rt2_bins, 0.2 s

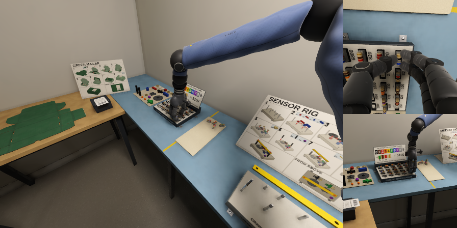R 719 64 56, 0 1 -100, -75 66 1, 3, tips 0 -16 175, 15 10 177, -15 10 177. Camera 138 10 541, 77 13 -62, 16 -99 0

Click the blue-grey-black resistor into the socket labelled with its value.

0 128 128 124 128 128 128 255 128 128 128 128 128 128 128 128 128
